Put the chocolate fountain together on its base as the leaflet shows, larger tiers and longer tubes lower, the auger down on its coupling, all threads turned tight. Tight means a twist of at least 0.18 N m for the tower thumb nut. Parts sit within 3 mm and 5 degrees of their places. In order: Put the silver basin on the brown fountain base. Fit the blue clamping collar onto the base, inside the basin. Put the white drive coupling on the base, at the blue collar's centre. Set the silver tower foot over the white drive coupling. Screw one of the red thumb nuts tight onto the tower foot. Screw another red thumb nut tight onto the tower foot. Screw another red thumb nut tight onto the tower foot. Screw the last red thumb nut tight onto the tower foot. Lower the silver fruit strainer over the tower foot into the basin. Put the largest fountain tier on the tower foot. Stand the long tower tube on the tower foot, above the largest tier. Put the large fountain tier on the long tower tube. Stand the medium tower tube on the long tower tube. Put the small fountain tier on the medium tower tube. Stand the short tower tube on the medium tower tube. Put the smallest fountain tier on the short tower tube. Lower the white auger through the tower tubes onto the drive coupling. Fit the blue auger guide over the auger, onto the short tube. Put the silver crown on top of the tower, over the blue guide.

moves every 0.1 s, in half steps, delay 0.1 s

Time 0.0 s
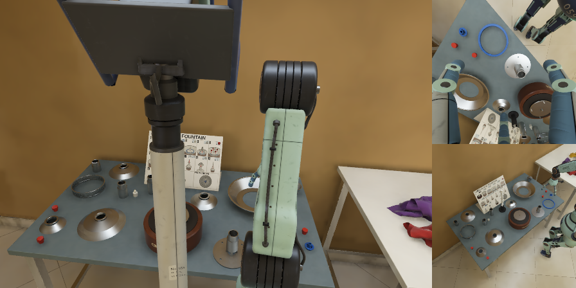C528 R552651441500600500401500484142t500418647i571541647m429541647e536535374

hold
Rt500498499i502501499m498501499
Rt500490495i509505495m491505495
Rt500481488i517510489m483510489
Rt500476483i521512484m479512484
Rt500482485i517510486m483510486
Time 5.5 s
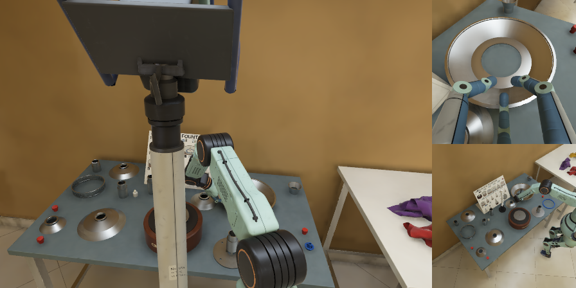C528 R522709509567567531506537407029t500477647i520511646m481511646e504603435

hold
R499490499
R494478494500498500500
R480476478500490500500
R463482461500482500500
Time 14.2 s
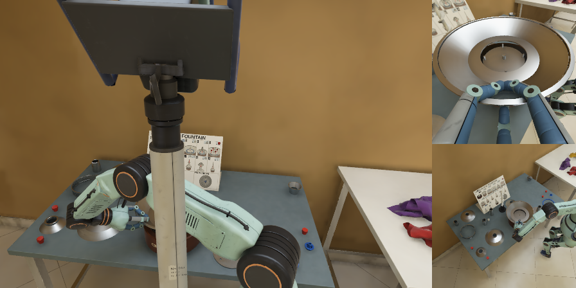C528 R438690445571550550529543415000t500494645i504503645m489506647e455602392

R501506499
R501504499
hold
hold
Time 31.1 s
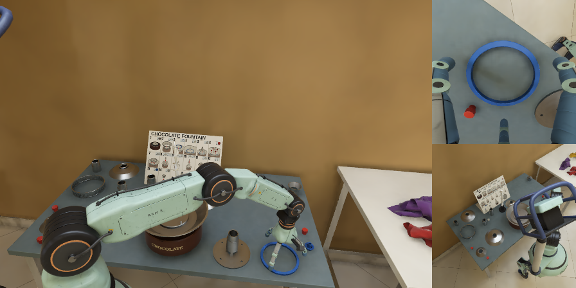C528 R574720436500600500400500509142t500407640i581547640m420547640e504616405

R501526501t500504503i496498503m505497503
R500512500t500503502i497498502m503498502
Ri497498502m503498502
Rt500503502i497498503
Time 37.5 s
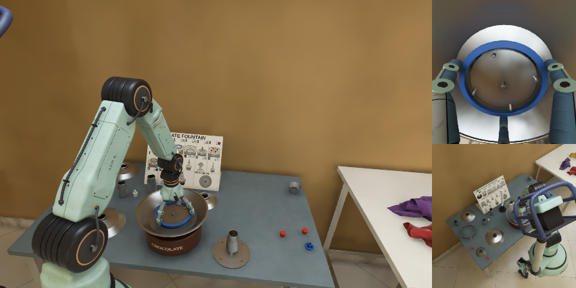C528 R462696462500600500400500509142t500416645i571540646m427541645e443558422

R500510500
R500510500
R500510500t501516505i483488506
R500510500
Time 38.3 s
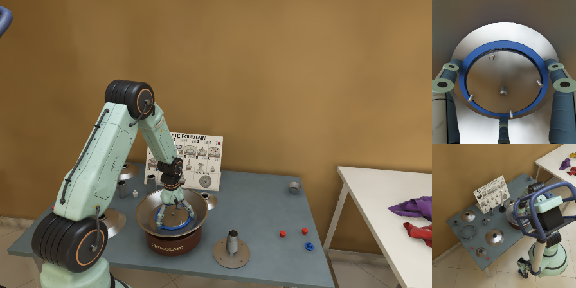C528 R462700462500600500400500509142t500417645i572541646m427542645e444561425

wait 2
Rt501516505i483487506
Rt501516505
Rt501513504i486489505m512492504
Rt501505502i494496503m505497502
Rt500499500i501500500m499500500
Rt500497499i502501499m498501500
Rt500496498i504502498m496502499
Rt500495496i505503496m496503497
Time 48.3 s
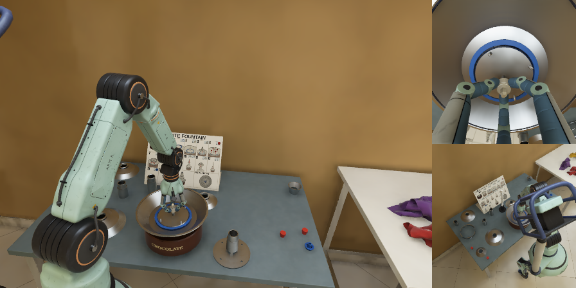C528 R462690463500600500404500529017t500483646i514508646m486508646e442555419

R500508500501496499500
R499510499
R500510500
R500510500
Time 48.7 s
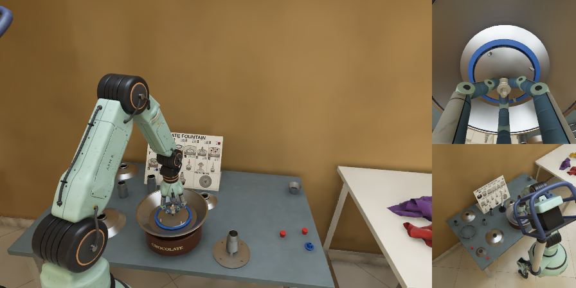C528 R462692463501600500404501527017t500483646i514508646m486508646e442556420

R500510500
R500510500
R500510500
R500510500
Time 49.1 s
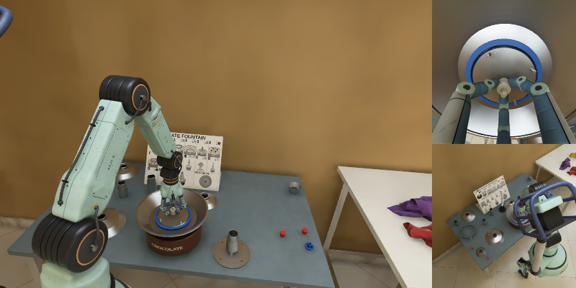C528 R462694463501600500404501527017t500483646i514508646m486508646e443557421

R500512500
R500512500
R500510500
R500510500i481488488
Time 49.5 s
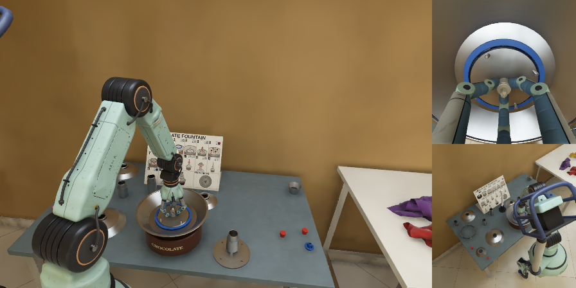C528 R462696463501600500404501527017t500483646i514508646m486508646e443558423

R500510500
R500500500
hold
hold
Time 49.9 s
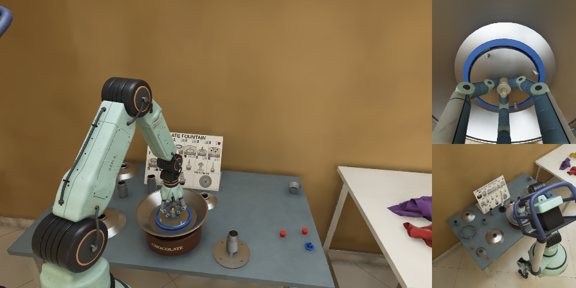C528 R462696463501600500404501527017t500483646i515508646m486508646e443559423

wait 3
Rt500510496i487492493m513492493
R500500500t500502499i497498499m503498499
Rt500498500i501501500m499501500
Rt500497500i503502500m497502500
Rt500494500i506503500m493504500
Rt500493500i506504500m493504500
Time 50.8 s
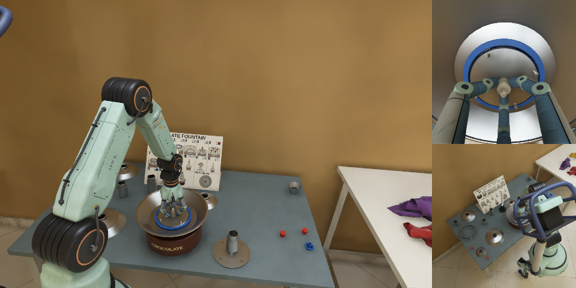C528 R462696463501600500404501527023t500480646i517510647m484509647e443558423

Rt500497500i504503500m495503500
Rt500499500m498501500
hold
hold
R500488500t500491501i508504500m493504500
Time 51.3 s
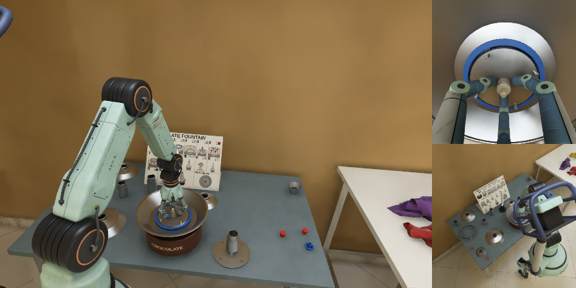C528 R462696463501600500404501527035t500475646i522513647m478512647e443559423

R501474499t500490501i508505500m492505500
R510454496t500492500i507504500
R525440491499504501500
R553438482499514501500
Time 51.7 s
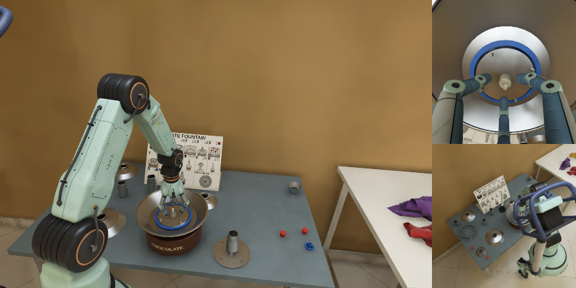C528 R465687462500600500404500528053t500465647i530517647m471517647e442553417

R576454473500522500500
R589468469500524500500
R594478466500526500500
R594492466499524499500
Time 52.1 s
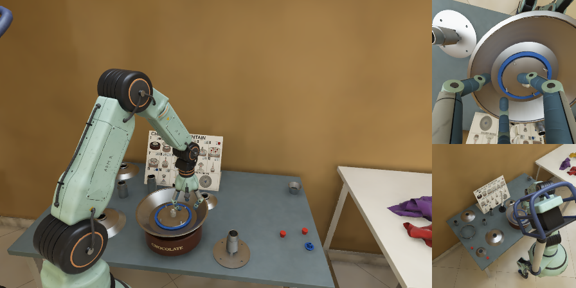C528 R480680457500600501409500542053t500465646i530517647m470517647e446550411

R596504467499522499500
R594516466499524499500
R594524466500528500500
R594530466500530500500
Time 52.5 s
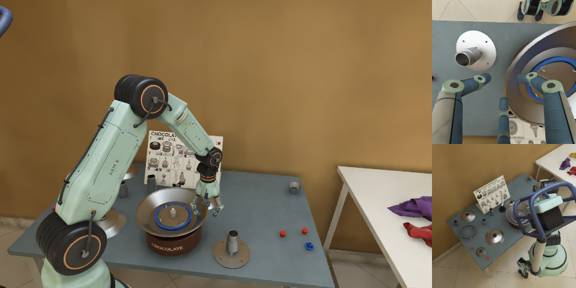C528 R501681450500600500419500558054t500465646i530518647m470517647e456553410

R590534468499528499500
R583534472499526499500
R568530476500520497500
R548524482500514497500
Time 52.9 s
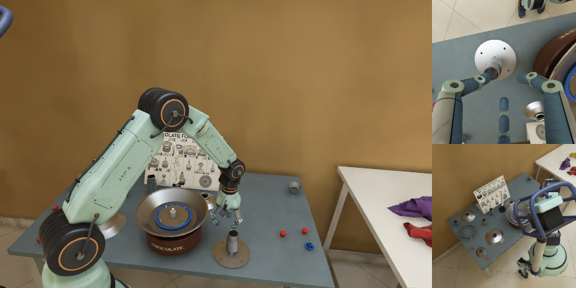C528 R520688443499600500432500573054t500465646i530518647m470517647e469561410

R530514490500510500500
R514506494
hold
hold
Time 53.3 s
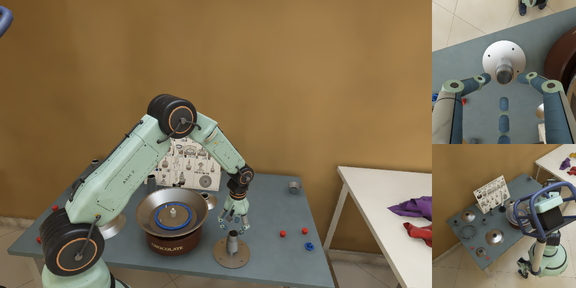C528 R525691441499600500437499577054t500465646i530518647m470517647e475565409

hold
R499506501
R500514503
R500528503500500497500
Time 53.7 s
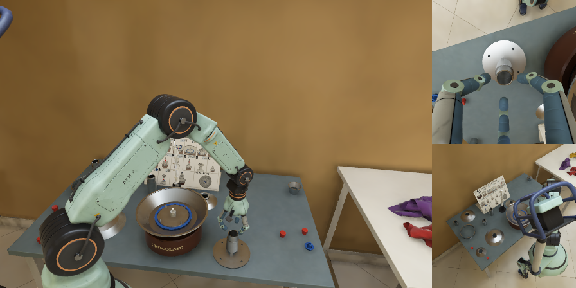C528 R525692441499600500437500577054t500465646i530518647m470517647e475565410

R499538501
R499542501
R499542501t500505500i496497500m505497500
R499532501
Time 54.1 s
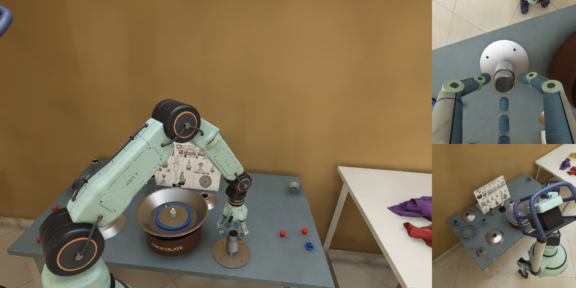C528 R525700442500600500437501577053t500465646i530517647m470517647e477570412

R500520500t500505500i496497500m505497500
R500508500t500505500i495498500m505497500
Rt500505500i495498500m505497500
Rt500505500i495498500m505497500
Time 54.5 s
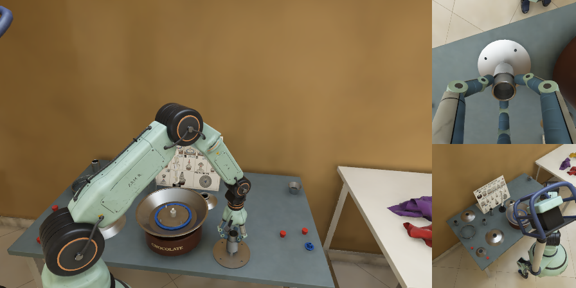C528 R525704442501600500437501577040t500472646i525514647m476514647e479573413

R500500500t500499500i496497500m501500500
Rt500506498i493496497m508495496
Rt500516493i481489490m521488489
Rt500521491i476486486m525485485
Ri477487487m524486486
Rt500519492m524486487
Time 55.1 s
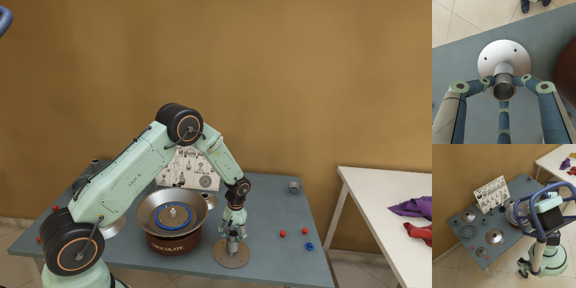C528 R525704442501600500437501577035t500474646i521513646m479513646e479573413

Ri478487488
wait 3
R500498500
hold
hold
R500486500
R500470500
R500442500
R500416500t500520491i476486486m524484486
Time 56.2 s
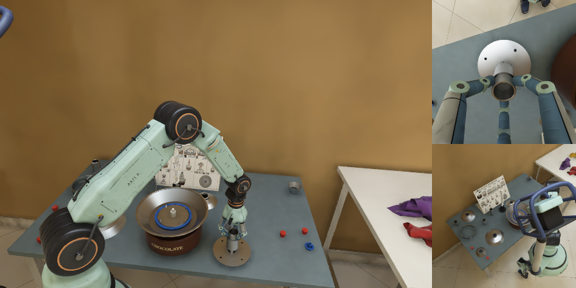C528 R525700442501600500437500577035t500474646i522513646m479513646e478571412

R499400499t500523489i473484483m527483483
R497394500t500525488i471483481m530481480
R489394503t500526487i470482480m532481479
R479394507
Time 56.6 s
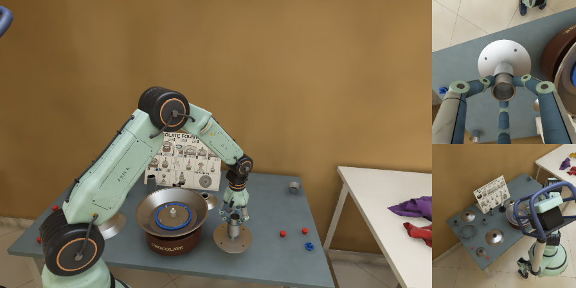C528 R525679442501600500437500577034t500474646i521513646m479512646e470560407

R459404513
R439420519
R424432527
R414444531
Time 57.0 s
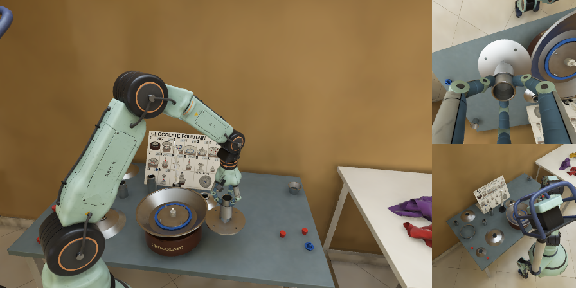C528 R514659445501600500437501577034t500474646i521512646m479513646e458549401

R407456532
R403466534m531480479
R402480535501498501500
R399492535
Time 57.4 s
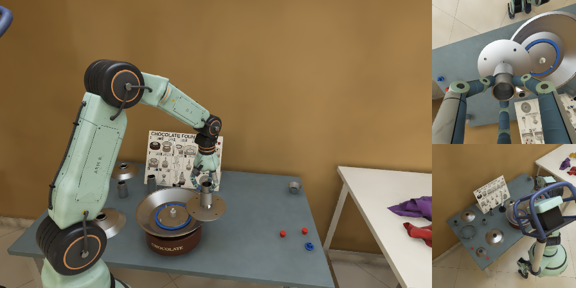C528 R494651452501600500437501577034t500474646i521512646m479513646e445543398

R399504535
R400514534
R403526534
R411538531
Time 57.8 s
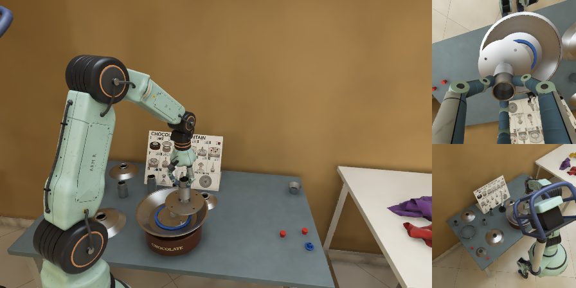C528 R473653459501600500436501577034t500474646i521512646m479513646e437540397

R444558521
R477570509i469483480m530479479
R496560501
R500538500
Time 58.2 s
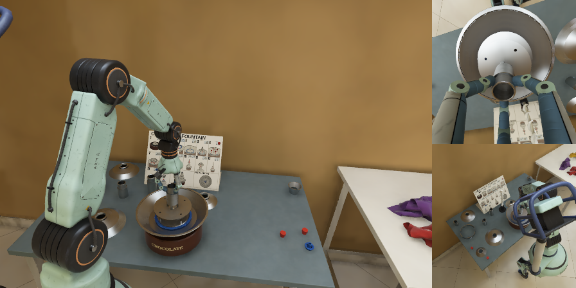C528 R462666463501600500436501577034t500474646i521512646m479512646e435543404

R500514500
R501502499
R501498499i471481480m532482479
hold
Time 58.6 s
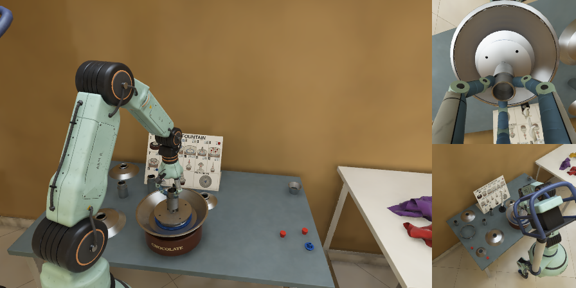C528 R462669463501600500436500577034t500474646i520514646m477510646e437545407

hold
R499498501499502499500i472480480
R499500501497506497500
R499504501497506497500
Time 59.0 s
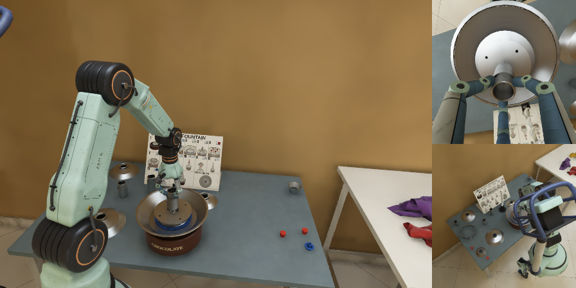C528 R462670463501600499437501578034t500474646i520513646m478511646e437545407

R499504501499506499500
R500506500
R500508500
R499508499t500527486i472480480m532483479
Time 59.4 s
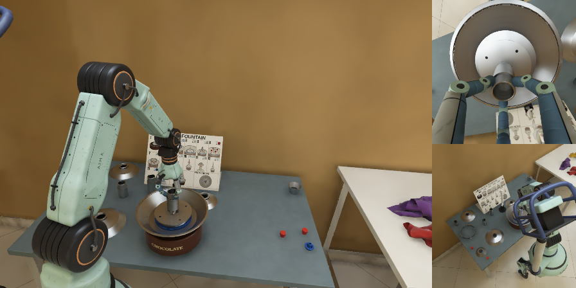C528 R462671463502600498440503580034t500474646i520513646m478511646e437546408

R499508499
R500498500
hold
hold
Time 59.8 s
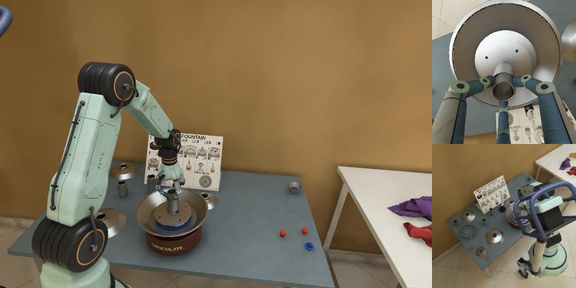C528 R462672463502600498440503580034t500474646i521513646m478511646e437546408

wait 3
Ri472479481m532483480
R499500501
R499502501499498501500
R497502500499492501500
R499502499499492499500
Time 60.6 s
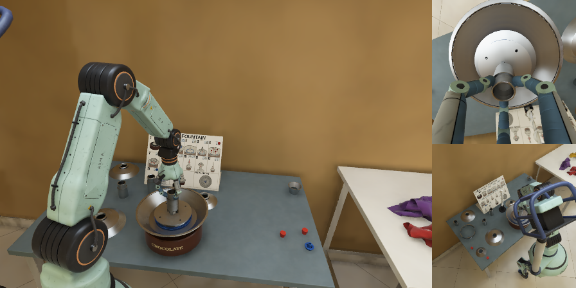C528 R462672463502600498439503579034t500474646i521512646m479512646e437546409

R497502497
R499502496
R501502496500504500500
R504498499500510500500
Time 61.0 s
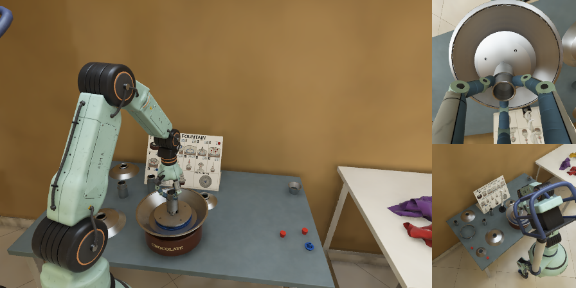C528 R462672463502600498437503577034t500474646i522512646m479513646e437546409

R503498500500512500500
R501502501500510500500
R500502503i470481480m530480480
R500502503500500500500
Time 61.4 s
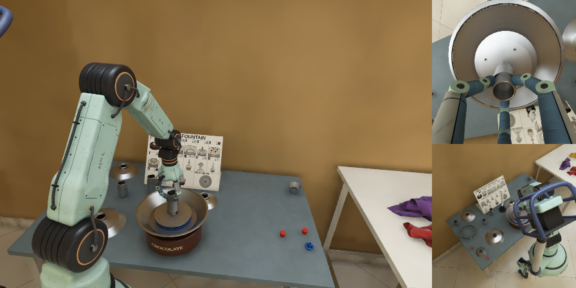C528 R462673463502600498443503582034t500474646i523511646m480514646e437547409

R499502501500494500500i469483479m528479480
R499502501500490500500
R499502499
R500502497
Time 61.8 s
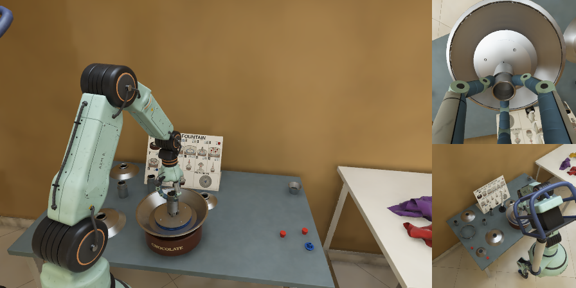C528 R462674463502600498440503580034t500474646i522511646m480513646e438547410

hold
hold
R500498500500506500500
R500498500500512500500
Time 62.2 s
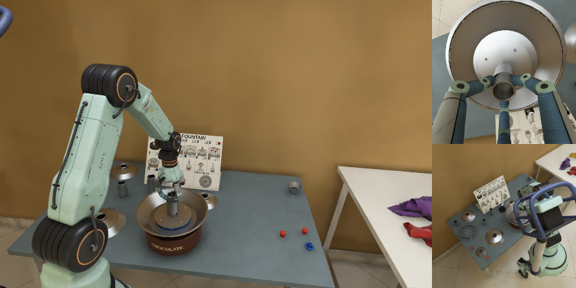C528 R462675463502600498439503579034t500474646i522511646m479513646e438547410

R500496500500514500500
R500496500500516500500i469483480m528478480
R500498500501516499500
R499498499501516499500i468485480
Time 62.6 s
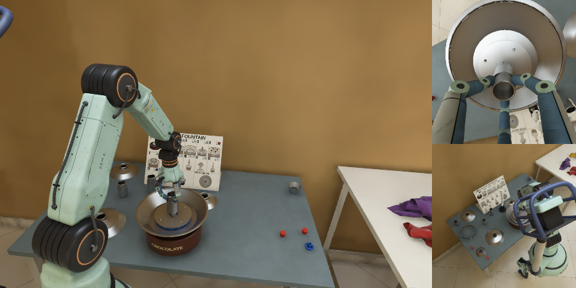C528 R462675463502600498448503585034t500474646i523510646m480514646e438548410

R499498499500518500500
R500496500500518500500i467487480m526475481
R500496500500514500500
R500498500500510500500i466490480m524473480
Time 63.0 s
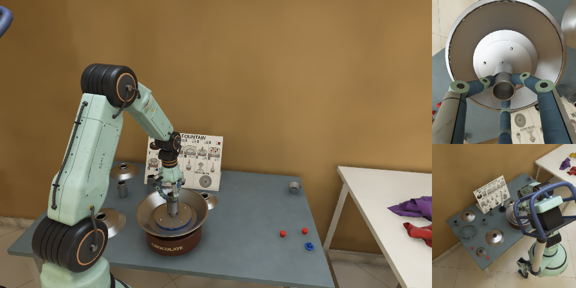C528 R462675463502600498458503591034t500474646i524508646m482515646e438547410

R500498500500508500500
R500496500500508500500i465491480m524471480
R500498500500508500500
R500498500500500500500i465493480m523470479
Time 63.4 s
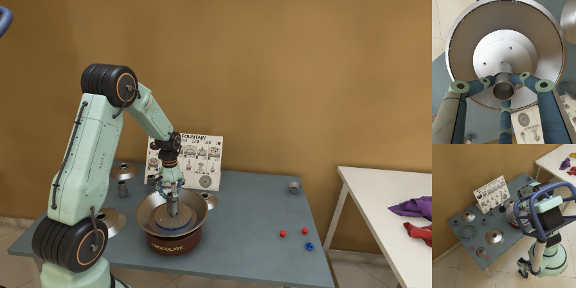C528 R462675463502600498462503593034t500474646i524508646m482516646e438547410

hold
R500498500500502500500i465494481m523469480
hold
Ri464495481m522468479
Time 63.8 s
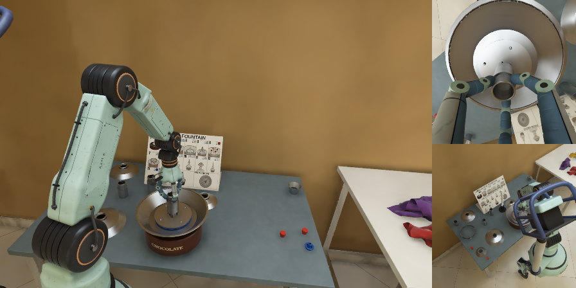C528 R462675463502600498461503592034t500475646i523508646m481516646e438547410

R500500500500502500500t500518492i475494489m516477488
Rt500504498i494499498m504494498
R500498500500502500500t500498500i501501500m499501500
Rt500497500i503502500m497502500
Rt500494500i505504500m493503500
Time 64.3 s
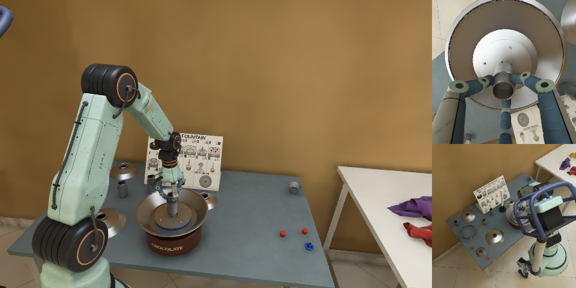C528 R462675463502600498461503592038t500472646i525509646m480517647e438548410

Rt500493500i505506500m491501500
Rt500496500i503506500m493500500
Rt500499500i501504500m497499500
Rm499499500
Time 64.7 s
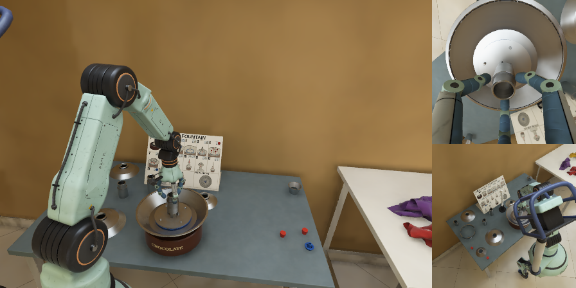C528 R462674463502600498462503592051t500466646i529515646m472518647e438547410

Ri499501500m500499500
hold
Rm500499500
hold
R500498500
R500486500
R497470500
R484450502500502500500
